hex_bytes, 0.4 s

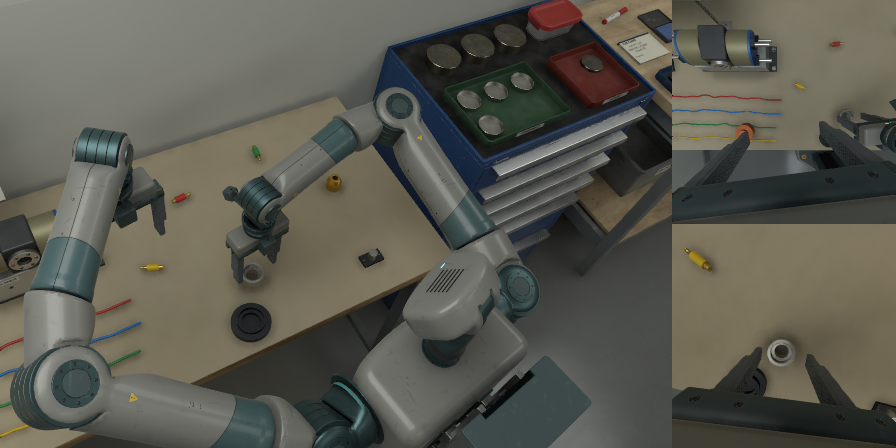R 8 1263 719, 1 100 0, 78 0 63, 80. L -230 1029 612, 0 100 0, 78 0 63, 128. Camera 1316, 13 82 56, 99 -15 0

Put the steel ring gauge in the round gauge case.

7FF8048908008008005F28008067FF800800800000
